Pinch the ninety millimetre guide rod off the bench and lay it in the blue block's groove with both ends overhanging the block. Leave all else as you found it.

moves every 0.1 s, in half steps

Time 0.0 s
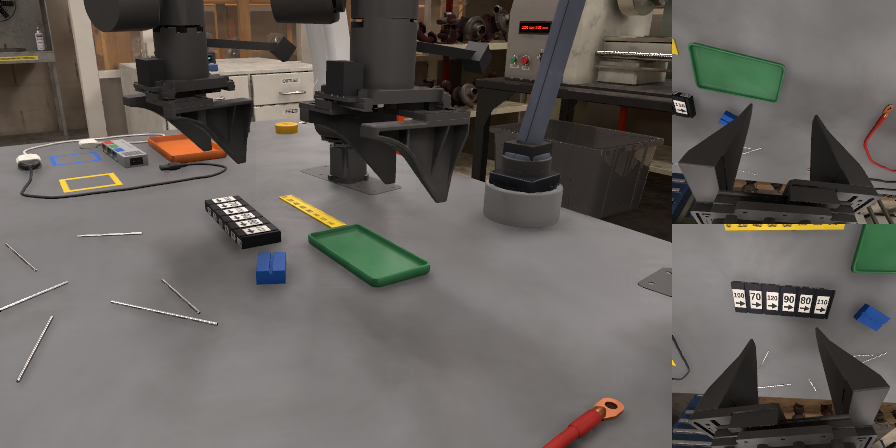C520 R464541421502600502561500421075 L518540379501600500561499421075

R500500500500500500495
R500502494500496500500 L511500489
R501502484500488500496 L528500472
R502506472500476500500 L550500450
R501508458500466500495 L565496431
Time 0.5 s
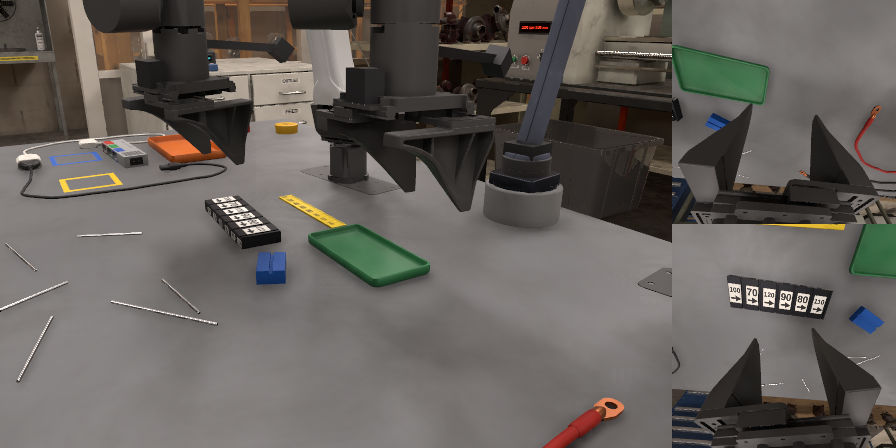C520 R464541418502600502568500427061 L524541373503600500562498421075

R502512450500460500500 L572494421
R500512448498456500495 L572496423
R500512448500454500500 L561498438
R500510446500456500496 L545500457
R502512444500456498500 L526500474
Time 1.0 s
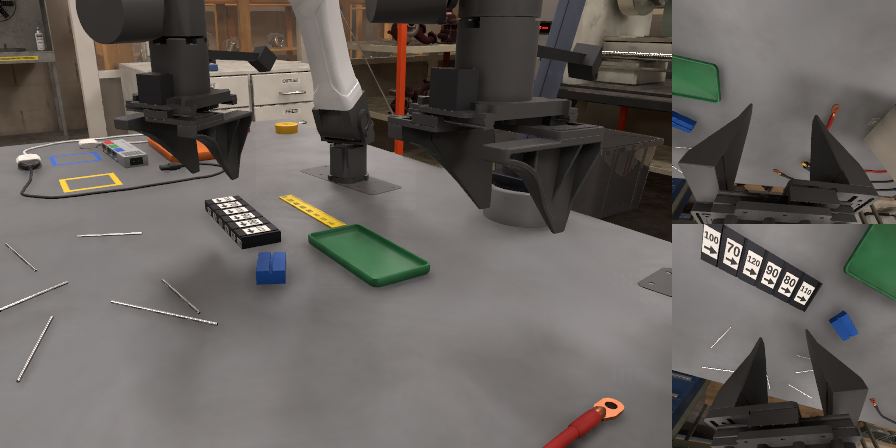C520 R464544406502600501588499453052 L537540358502600500562499421075

R502514446500454498495 L513500487
R502514448500454498500
R504514448500454498496
R506514448500454498500
R506516448502454498495
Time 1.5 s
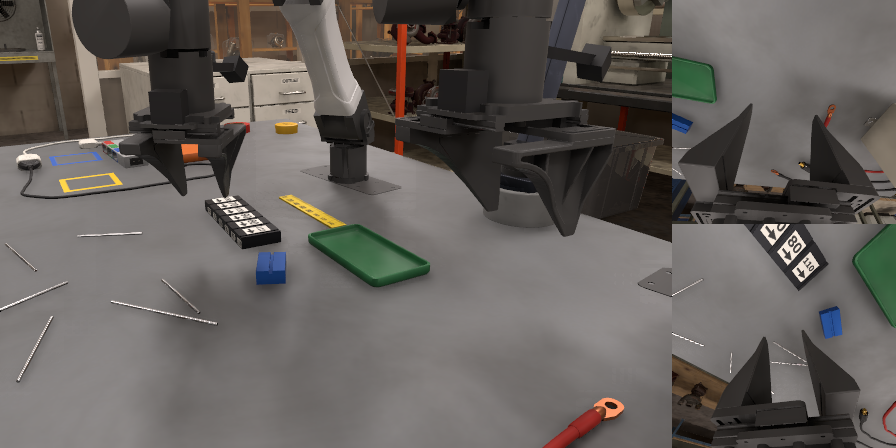C520 R464546394502600501599498488038 L538541357502600500562498421075

R506518448502456498500
R506520448500456498495
R506522450500456498500
R506524450502454498496
R506528452502454498500
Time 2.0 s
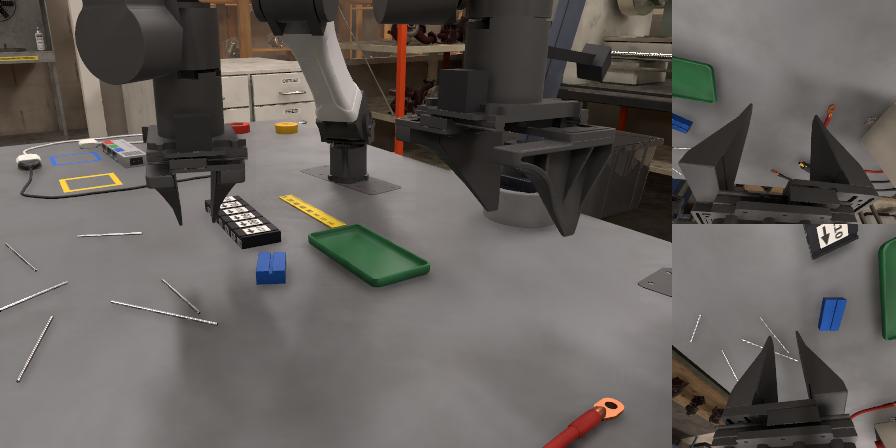C520 R464550383502600501597498523029 L538541357502600500562498421075

R505530454502454496495
R505532458502456496500
R505534464502460498500
R506532470500466498500
R506526476500476500500
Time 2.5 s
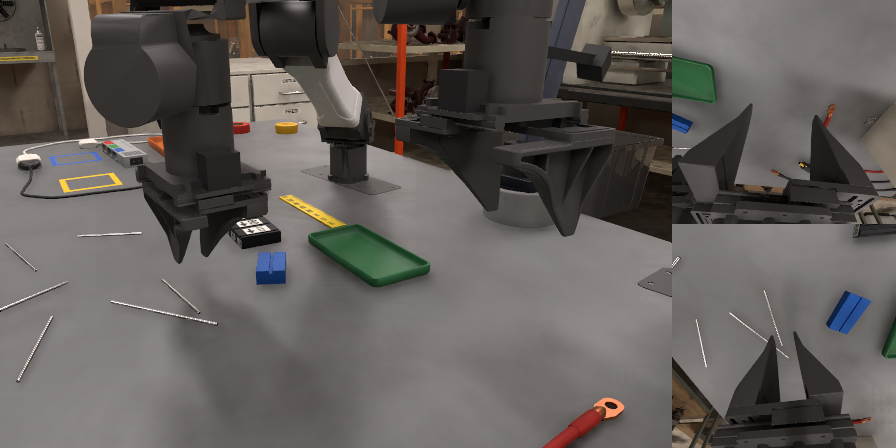C520 R465556374502600501586497551024 L538541357502600500562498421075

R503520480498486500500
hold
hold
hold
R498522500502498498500
R492534503502500494500
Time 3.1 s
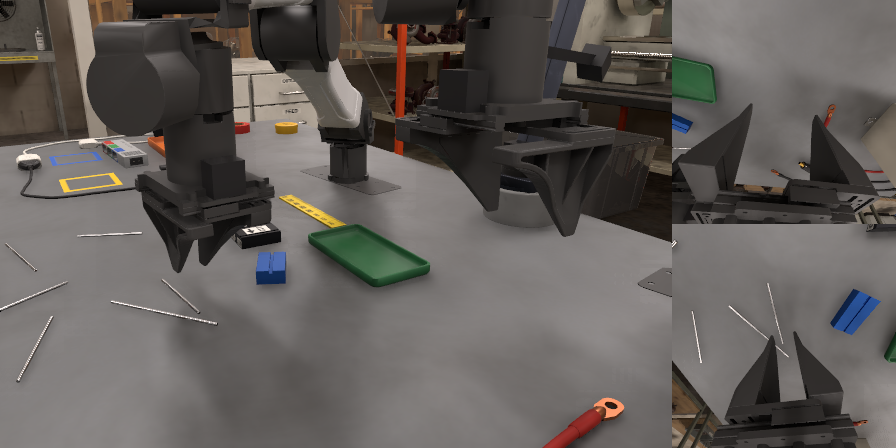C520 R464557373502600500584498554024 L538541357502600500562498421075

R494546502
R492548499502500494500
R492548499
R492546501502500494500
R492540503
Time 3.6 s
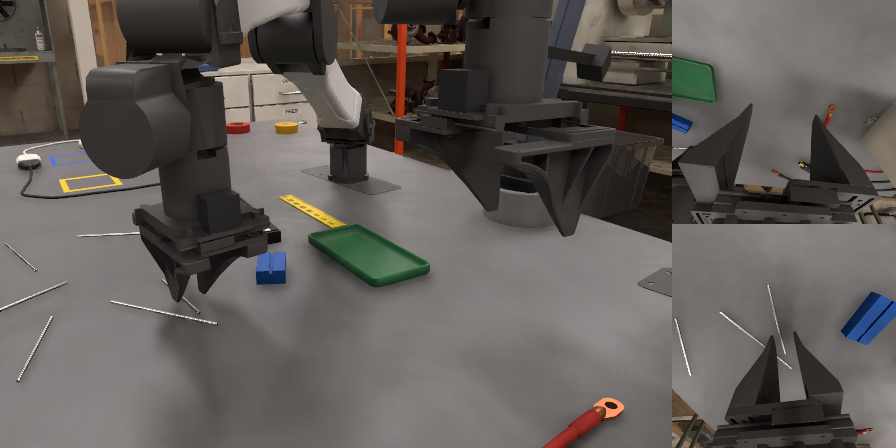C520 R463565372505600500584496554024 L538541357502600500562498421075

R494532504502500496500
hold
R498524506502500498476
hold
hold
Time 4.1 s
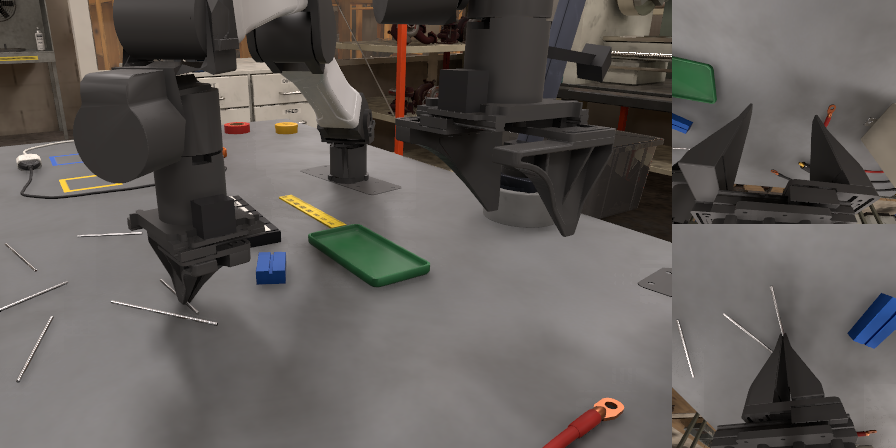C520 R462565371504600498584497554001 L538541357502600500562498421075

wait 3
R506486502500500498500
R512452499496502500500
R514432501496512502500
R520426501494522502500
R531432508492530499500
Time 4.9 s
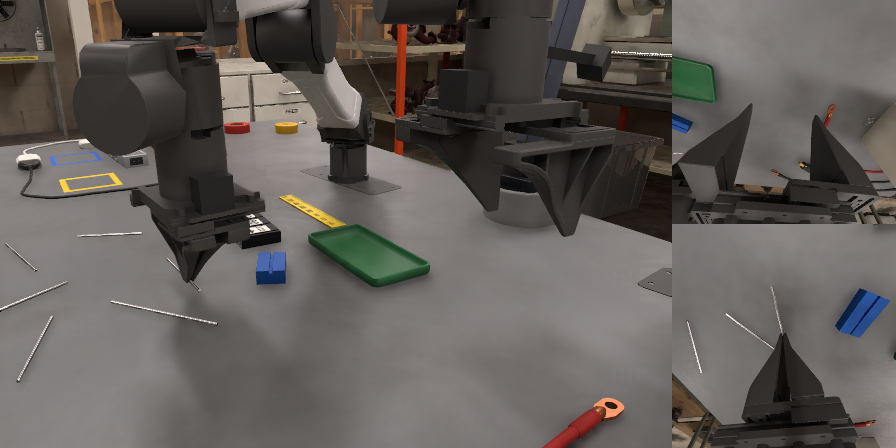C520 R464559373504600499588497547001 L538541357502600500562498421075

R543446515492534499500
R548462524494536500500
R550478528496536500500
R550492532496538498500
R550500532496538498500
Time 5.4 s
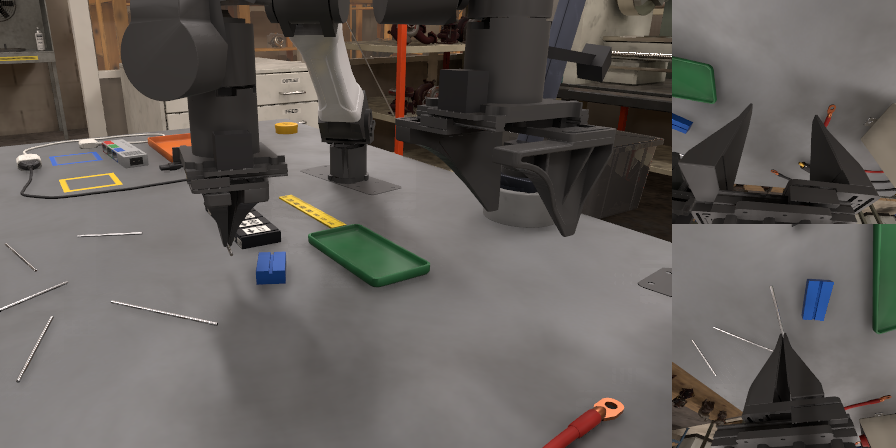C520 R474553378504600496598497520001 L538541357502600500562498421075

R546508527496534500500
R541512521496530500500
R529512514496522500500
R518508507496514502500
hold
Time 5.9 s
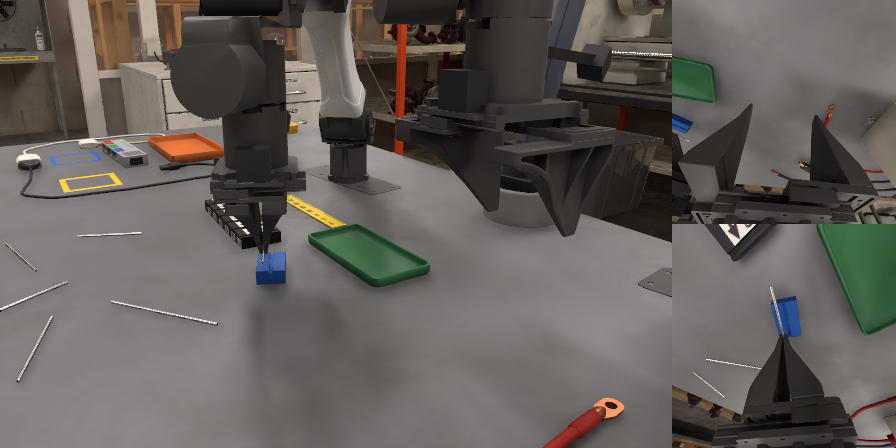C520 R481557383504600494600496499001 L538541357502600500562498421075

R506496500
hold
hold
R506504500500500500500
R510518501502500500500
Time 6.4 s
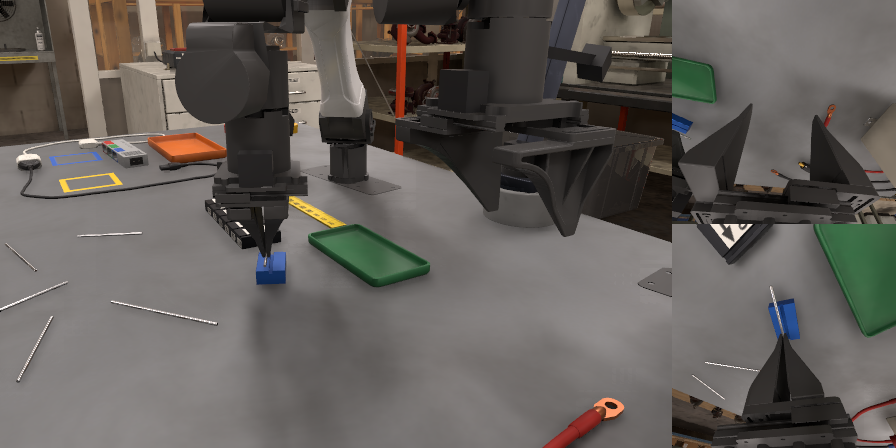C520 R482559384504600494600496498001 L538541357502600500562498421075

R512522501502500500500
R510522499
R508522503
R506520502
hold
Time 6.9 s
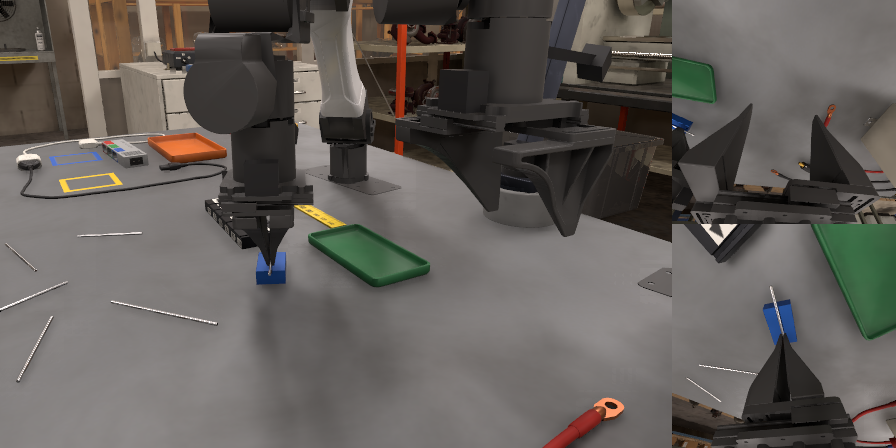C520 R483561383504600494600496498001 L538541357502600500562498421075

hold
R506514504
hold
R506514504504500498513
hold
hold
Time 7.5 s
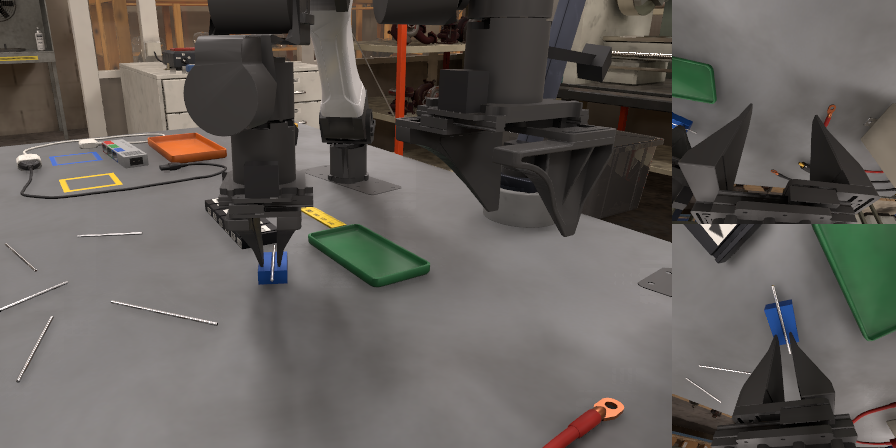C520 R483561383504600494600496498014 L538541357502600500562498421075

hold
R506512504
R506502504
R508488505504500498512
R508462503
R506434498502500500517
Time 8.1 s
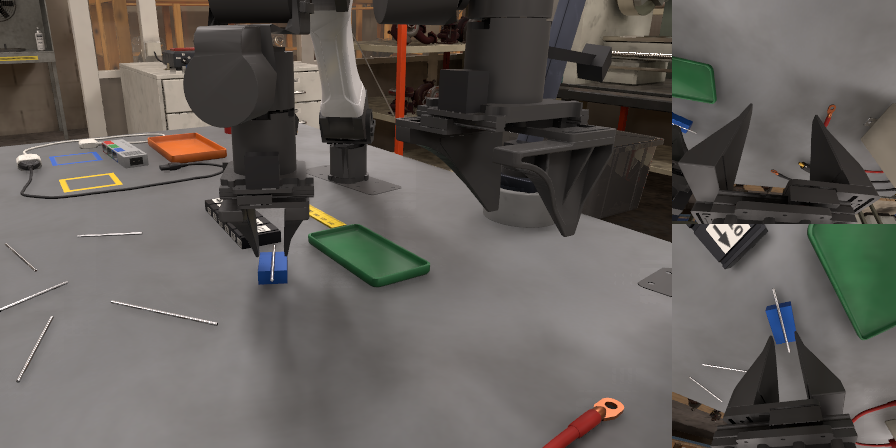C520 R483557384504600496600496498037 L538541357502600500562498421075

R504416494
R504412496498500500512
R506428496
R506450498
R504474498
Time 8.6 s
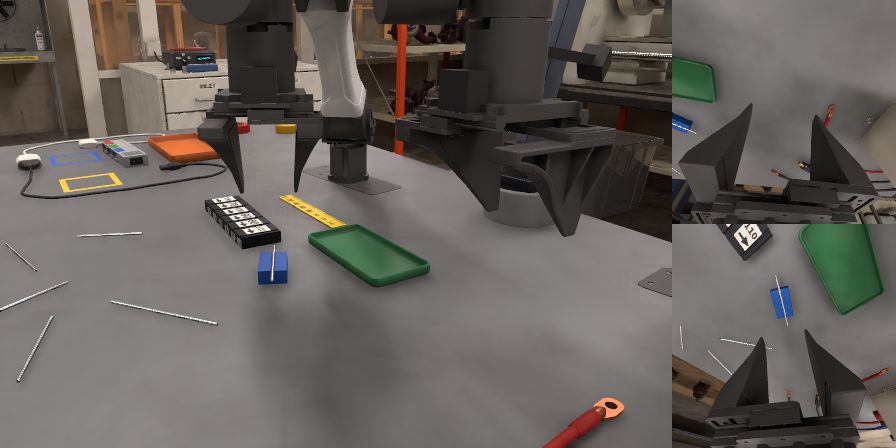C520 R483540384504600495600496498050 L538541357502600500562498421075

R504492498
hold
hold
hold
hold
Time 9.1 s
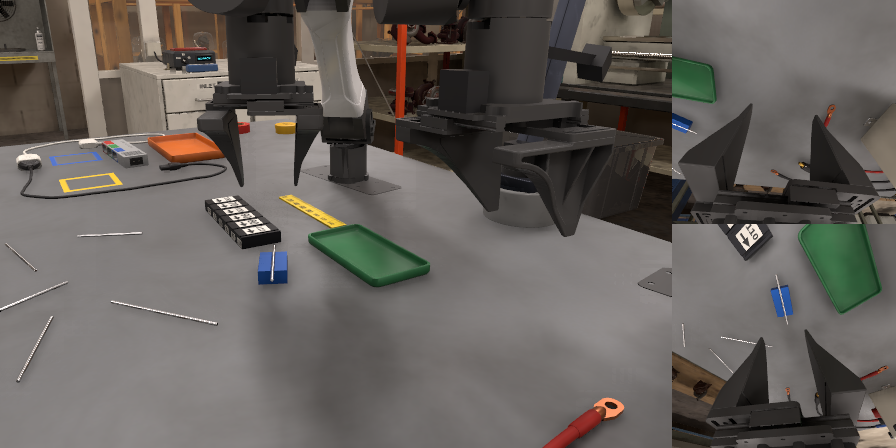C520 R483540384504600495600496498050 L538541357502600500562498421075

hold
hold
hold
hold
hold
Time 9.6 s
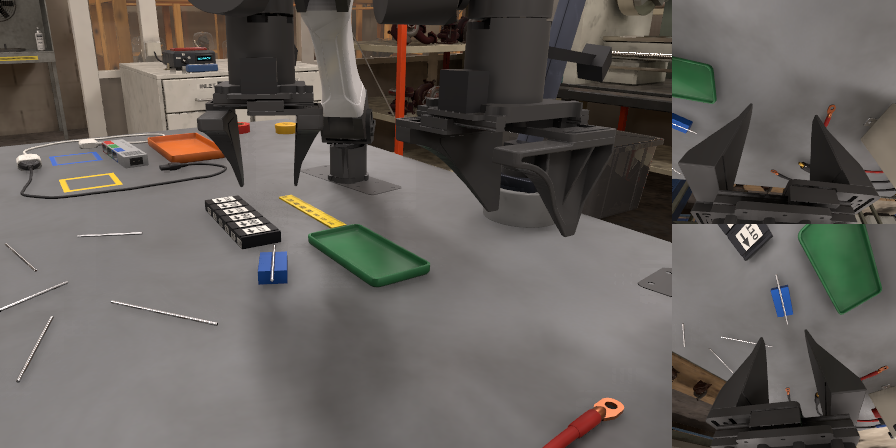C520 R483540384504600495600496498050 L538541357502600500562498421075

done
